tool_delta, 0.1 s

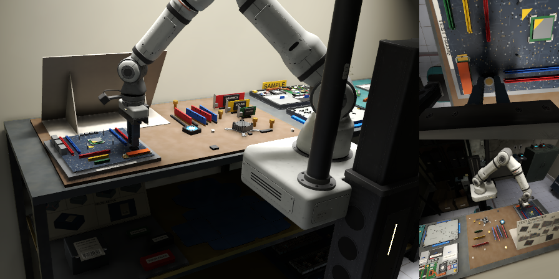R -202 522 1184, 0 100 0, -55 0 83, 19. Base. Camera 1430, 2 39 92, 100 -6 0

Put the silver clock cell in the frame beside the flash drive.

R500500502500500500497 B500500500
